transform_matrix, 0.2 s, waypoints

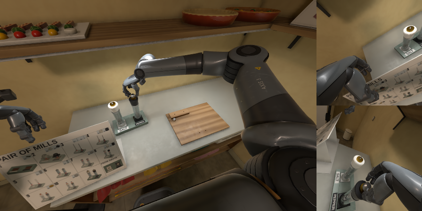R 630 -5 265, 2 0 -100, 45 89 0, 31, tips 17 23 124, 26 71 125, 6 71 125, -13 40 66. L 433 357 336, -34 -9 -94, -90 -26 35, 59, tips 17 -9 124, 27 -85 125, 6 -85 125, -16 -85 121. Base. Head -16 47. Camera 126 -20 683, 66 -19 -73, -28 -96 0
right matrix: -0.892 0.451 0.015 0.630 0.451 0.892 -0.003 -0.005 -0.015 0.004 -1.000 0.265; gripper: 0.031; thumb: 0.017 0.023 0.124; index: 0.026 0.071 0.125; middle: 0.006 0.071 0.125; ring: -0.013 0.040 0.066
left matrix: 0.274 -0.901 -0.337 0.433 -0.962 -0.260 -0.087 0.357 -0.009 0.348 -0.938 0.336; gripper: 0.059; thumb: 0.017 -0.009 0.124; index: 0.027 -0.085 0.125; middle: 0.006 -0.085 0.125; ring: -0.016 -0.085 0.121
base: 0.000 0.000 0.000
head: -0.280 0.820

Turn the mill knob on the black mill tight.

right matrix: -0.968 0.252 0.016 0.630 0.252 0.968 0.002 -0.006 -0.015 0.006 -1.000 0.264; gripper: 0.020; thumb: 0.017 0.031 0.124; index: 0.025 0.065 0.125; middle: 0.006 0.065 0.125
left matrix: 0.274 -0.901 -0.337 0.433 -0.962 -0.260 -0.086 0.356 -0.010 0.348 -0.938 0.337; gripper: 0.060
